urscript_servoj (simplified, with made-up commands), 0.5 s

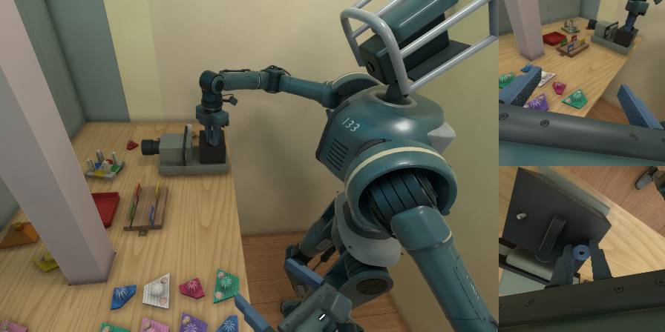R joints 85 35 -78 92 85 -100 -3, 498 -158 1062, 2 -1 -100, -86 51 -2, 22. L joints -44 29 69 130 125 -75 119, 267 372 1124, 71 -65 -26, -69 -72 -9, 110. Torso joints 465. Base. Camera 301 613 1547, 6 -80 -60, -99 -13 7
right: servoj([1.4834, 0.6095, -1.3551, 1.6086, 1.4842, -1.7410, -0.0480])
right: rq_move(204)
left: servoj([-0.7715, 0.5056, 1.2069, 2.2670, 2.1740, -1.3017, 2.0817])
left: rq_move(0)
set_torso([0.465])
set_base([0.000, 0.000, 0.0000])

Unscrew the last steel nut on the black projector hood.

right: servoj([1.5010, 0.6076, -1.3808, 1.6036, 1.4972, -1.7320, -1.1389])
right: rq_move(222)
left: servoj([-0.7710, 0.5032, 1.2031, 2.2649, 2.1722, -1.3023, 2.0773])
set_torso([0.467])
set_base([0.000, 0.000, 0.0001])
